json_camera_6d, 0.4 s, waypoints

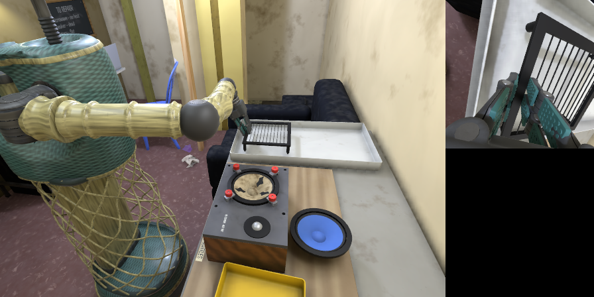R 116 -92 1227, 43 79 43, 87 -25 -42, 17. Base. Camera 1551, -8 -83 -56
{"arm": {"position": [0.116, -0.092, 1.227], "rotation": [0.226, -0.555, 0.800, 0.874, -0.247, -0.418], "gripper": 0.017}, "base": [0.000, 0.000, 0.000]}

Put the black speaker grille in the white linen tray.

{"arm": {"position": [0.116, -0.085, 1.232], "rotation": [0.226, -0.555, 0.801, 0.869, -0.256, -0.423], "gripper": 0.000}, "base": [0.000, 0.000, 0.000]}
